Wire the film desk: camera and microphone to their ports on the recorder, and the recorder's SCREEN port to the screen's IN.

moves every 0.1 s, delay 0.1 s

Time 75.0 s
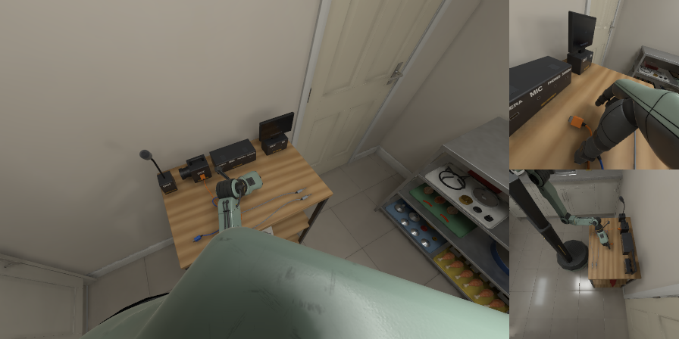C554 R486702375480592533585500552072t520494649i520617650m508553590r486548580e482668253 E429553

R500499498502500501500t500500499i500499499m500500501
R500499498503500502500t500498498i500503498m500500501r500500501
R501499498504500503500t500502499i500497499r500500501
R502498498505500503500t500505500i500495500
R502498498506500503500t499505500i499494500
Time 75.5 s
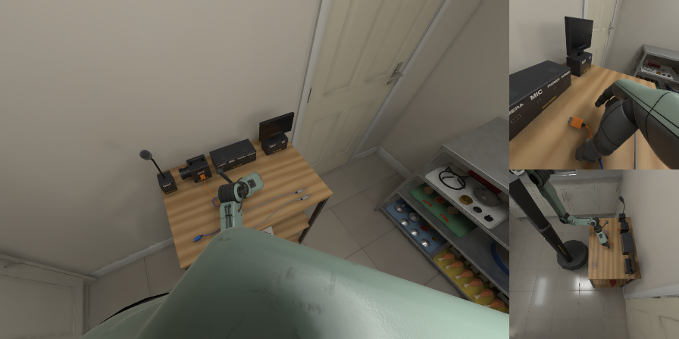C554 R487701374476589539585500552064t520499649i520611650m508553590r486549580e483668249 E429553

R501500497506500504500t499505500i499494500
R500500498506500504500t500504500i500494500
R501500498506500504500t500504500i500494500
R501500498507501504500t500504500
R501500498507501503500t500506500i500495500
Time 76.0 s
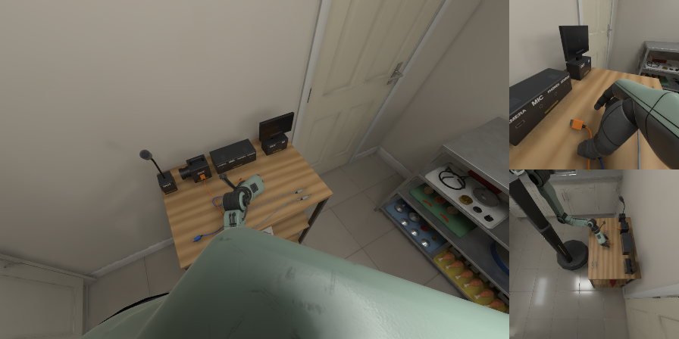C554 R487700374470582549585500552053t519506649i519602650m508553589r486548580e484669243 E429553

R501501498506500503500i500496500
R501501499506500504500t500505500i500495500
R500502498506500504500t500504500i500496500
R500501498506500504500t500505500i500495500
R501500499505500503500t500504500i500496500
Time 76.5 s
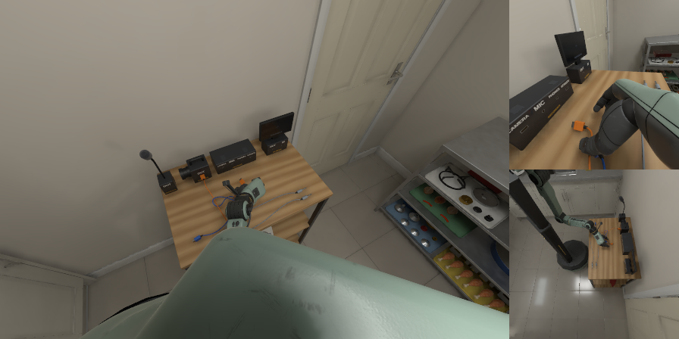C554 R487700373465574558586500552043t519513649i519596650m508553589r486548580e484669236 E429553

R501501499504500502500t500506500i500495500
R500501500503500502500i500496500
R500501500502500501500t500505500i500495500
R500501500502500501500t500504500i500495500
R500501500t500505500i500495500
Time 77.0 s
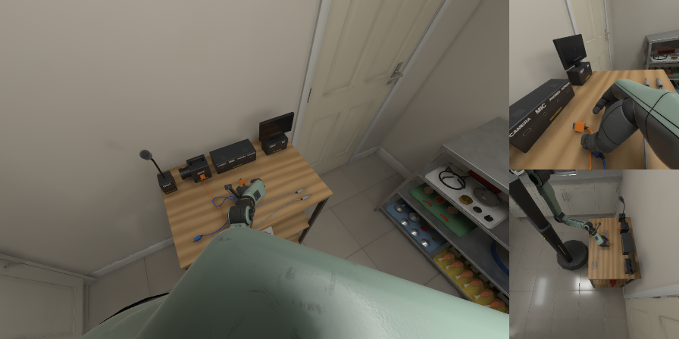C554 R487700373463569562586500552032t519520649i520589650m508553589r486548580e484670233 E429553

R500501500501500501500t500504500i500495500
R500502500t500505500i500495500
R500502500501500500500t500504500i500495500
R500502500t500504500
Rt500505500
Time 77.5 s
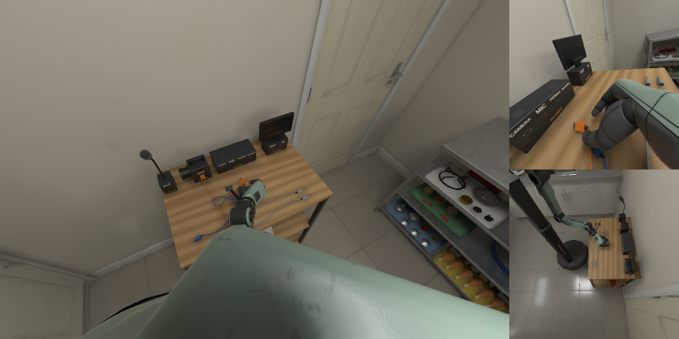C554 R487701373462567564586500552022t519527649i520582650m508553589r486548580e484670233 E429553

Rt500501500i500498500
Rt500507499i501492499m500500499r500500498
Rt500502500i500497500m500500501r501500500
Rt500502500i500499500m500500501r500500501
Rt501508498i501493498m500500499r500500499
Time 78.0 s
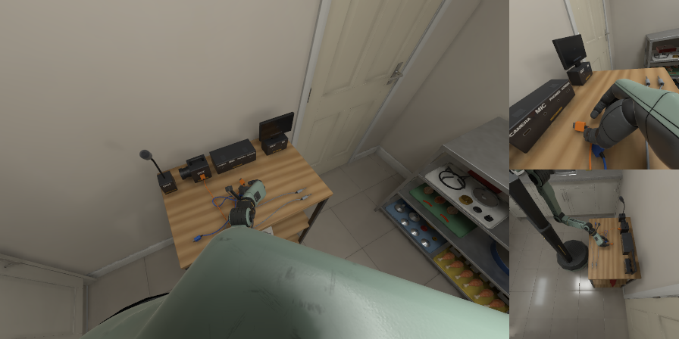C554 R487701373462567564586500552014t520532649i521577650m508552589r487548579e484670233 E429553

Rt500501500i500501500m500500499r499500500
Rt500501500i500499500m499500500
Rt500504499i501496499m500500498r500500499
Rt500499500i500502500m500500501r500500501
Rt499499501i499504501
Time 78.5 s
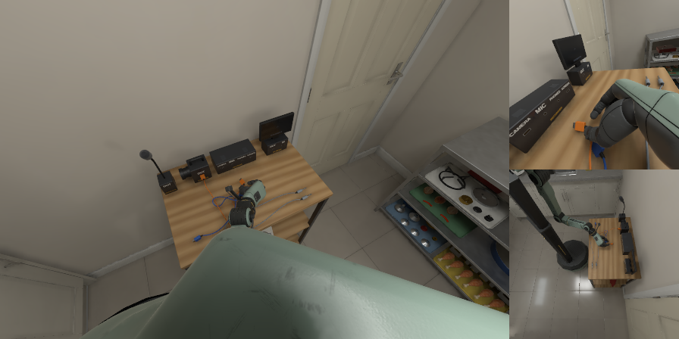C554 R487701373462567564586500552007t520537648i522572649m508553588r486548579e484670233 E429553

R499500501t499495501i498507501
R497501503t500495501i499506501
R495502506t500496500
R492504510
R491506512
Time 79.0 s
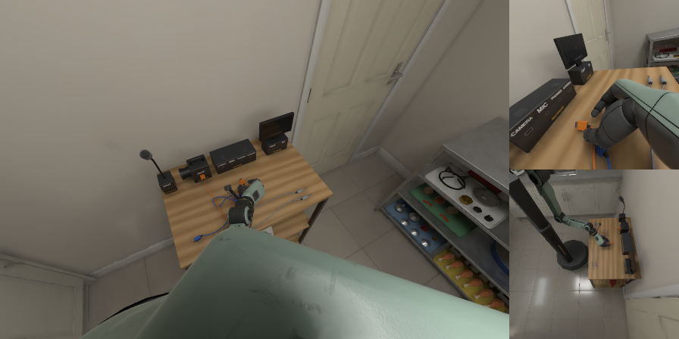C554 R485702375462567564586500552017t519531649i520581650m508553590r486548580e484670234 E429553

R493509510
R496510507
R497509504
R498508502t500503500i500498500
R498505501t500505499i500495499m500500499r500500499
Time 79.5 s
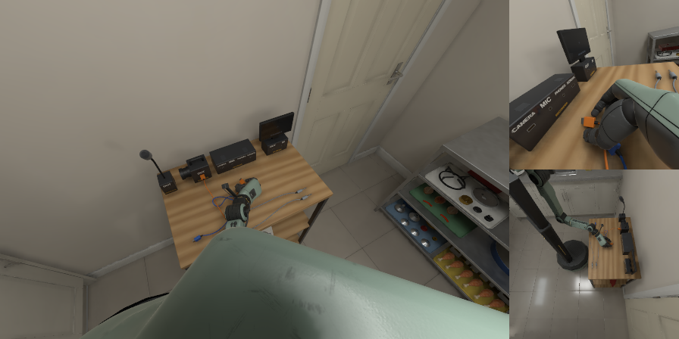C554 R482707379462567564586500552018t519530649i520581650m508553590r486548580e484669239 E429553

R498503500t500509498i501491498m500500496r500500497
R499503499t500515496i502485496r500500496
R499502499t501520494i503482494m500500496r500500496
Rt500515496m500500496r500500497
Rt499506499i501495499m500500496r500500497
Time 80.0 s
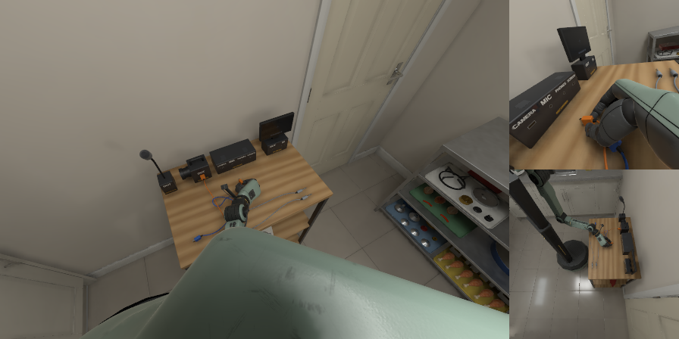C554 R481708379462567564586500552000t521542646i522569647m508553585r486549576e484669239 E429553

Rt499503500i500498500m500500496r500501497
Rt500509497i502491497m500500496r500501497
Rt500511497i502488496m500500496r500501497
R499501499t501516494i503483493m500500497r500501497
Rt501518493i503482492m500501497r500501497
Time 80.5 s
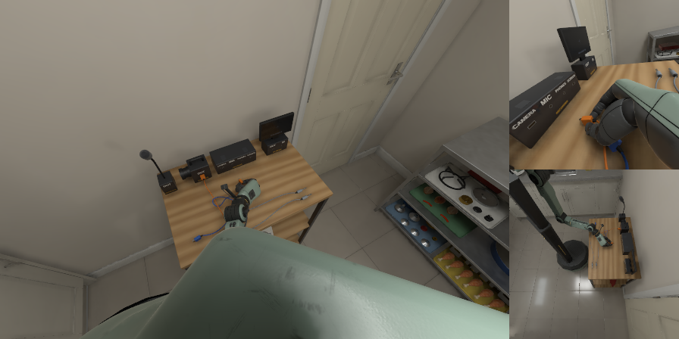C554 R481708379462567564586500552000t522543647i522569648m508553579r486550571e484669239 E429553

R500500500t501520493i503480492
Rt501519493r500501498
Rt501522492i503478491
Rt501519493i503480492m500500499r500501499
Rt501517494i503483493
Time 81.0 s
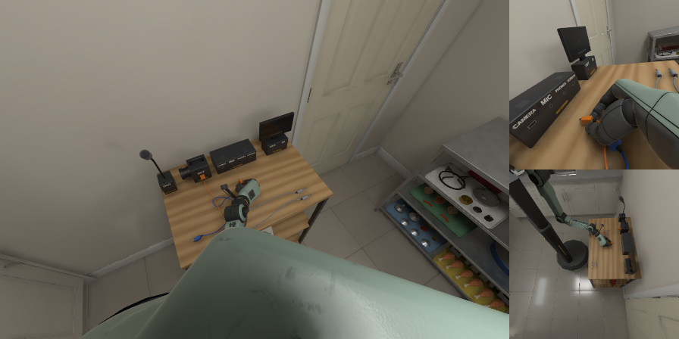C554 R481708379462567564586500552000t521544647i522569648m508554576r486551568e484669239 E429553

Rt501520493i503480492
R499499500t501518494i503482493
R499497500t501514495i503486495
R500492500t500507498i501492498
R500487500t501507498i501493498
R500487500
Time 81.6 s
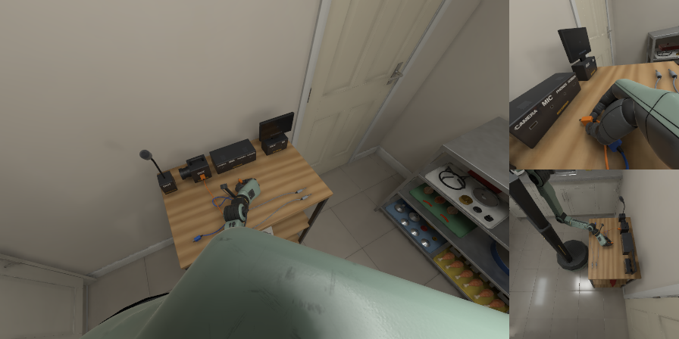C554 R481706379462567564586500552000t520543647i522569649m508554575r486552567e484669239 E429553

R500490501t502510498i502490497
R500494501
R500497500
hold
Rt502511497i501489497
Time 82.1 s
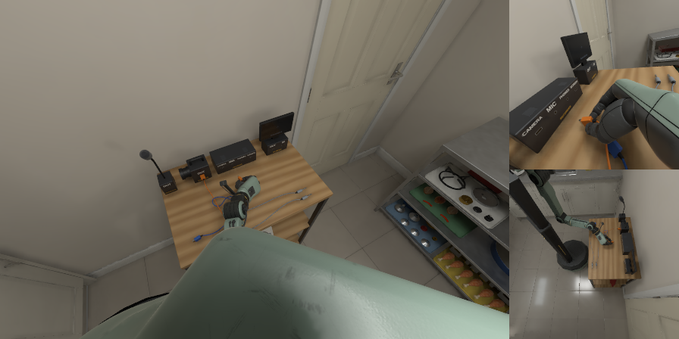C554 R481702379462567564586500552000t520543648i522569649m508554575r486552567e484669239 E429553

hold
hold
hold
R499495500
R499490500499501502500
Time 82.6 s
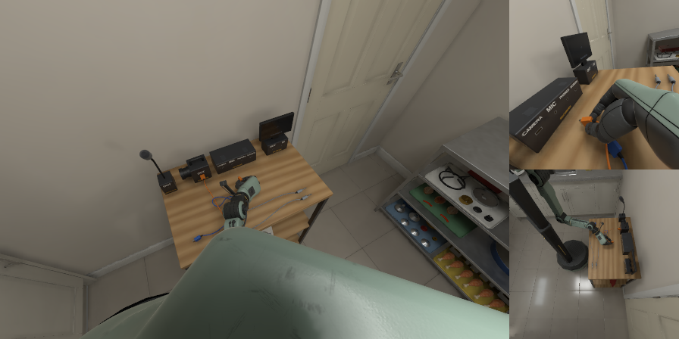C554 R481702379462567564586500552000t520543648i522569650m508554575r486552567e484669239 E429553

R497487501496502509500
R495486503493503517500
R493487503489504523500t503513495i502487495
R492488504487505527500t503516494i502484494
R491491504487505528500t503519493i503482493
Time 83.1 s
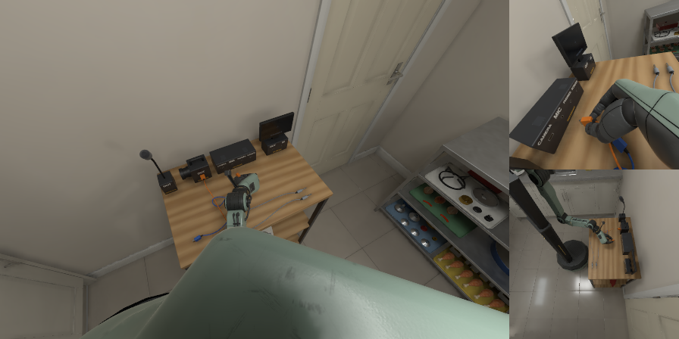C554 R478695380449563559585525546000t520543648i522569650m508554575r486552567e484669244 E429553

R490493503486505528500t504522492i504479492
R490495503486505528500t504525490i504477490
R490497504487505529500t505527489i505474488
R490499504486505529500
R489500504486505528500
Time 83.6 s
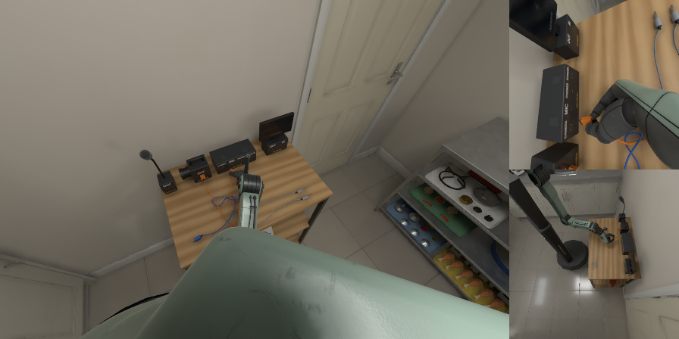C554 R472691382426542553561575525000t521543648i522568649m508554575r486552567e486667257 E429553

R488503505487505528500
R488505505487506528500
R489508505488505525500
R490511505490504520500
R493510505494502512500
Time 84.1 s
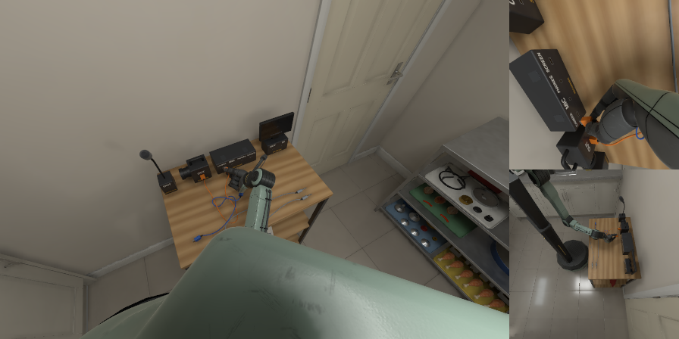C554 R465692384417513555515599499000t521544648i522568649m508554575r486552567e490664265 E429553

R496509504
R498505502t504524490i504477490
R499502501t504517494i503484494
Rt503511497i501490497m500501499r500501499
Rm500501500
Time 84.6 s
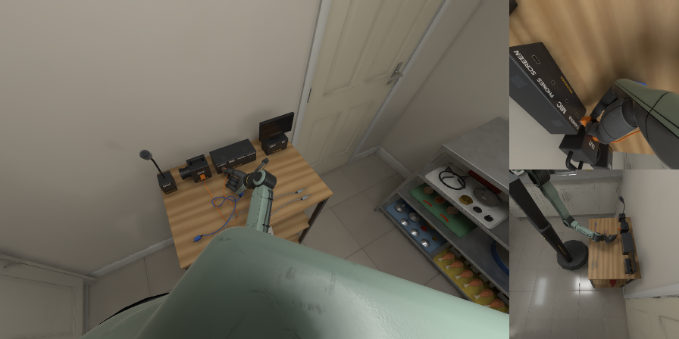C554 R462695386417507556504600494000t521543648i522568649m508554575r486552567e491663268 E429553

Ri502489496
Rm500500501r500499501
R500500500
R499503501501500499500
R499506501502501498500
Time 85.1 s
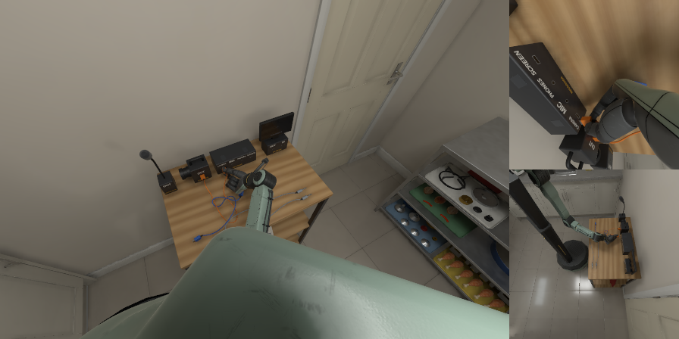C554 R462695386417507556504600494000t522543648i522569650m508554575r486552567e491663268 E429553

R498510502502501497500
R498511503502501497500
R498509504502501497500
R498505505t503513496i502488496
R497502505t502512496i501489496
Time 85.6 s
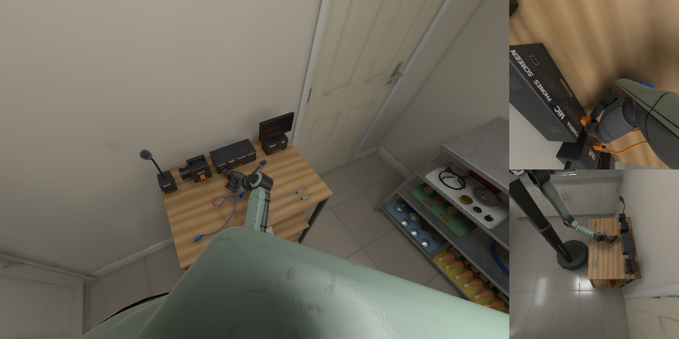C554 R461700388418509557509600498000t522543648i522569650m508554575r486552567e490663268 E429553

R497500505
R497500504
R498500504499500500500
R498500503497500502500
R498499504496501503500t503513496i502488496
